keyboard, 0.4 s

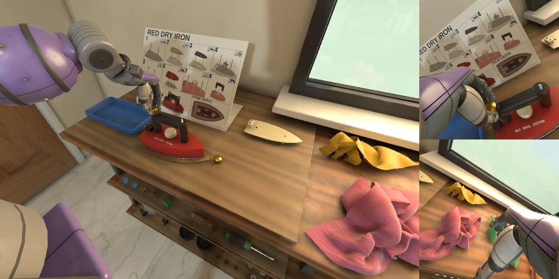R 381 238 49, 0 100 0, 65 0 76, 96, tips 15 -12 123, 21 106 124, 4 106 125, -13 107 122. L -167 308 467, 0 100 -1, -34 -1 -94, 16, tips 16 -31 125, 24 -62 126, 6 -62 125, -10 -42 56. Base. Head 41 43. Camera 455, 0 68 73, 100 0 0

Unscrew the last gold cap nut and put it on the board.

L> s1 q47 x14
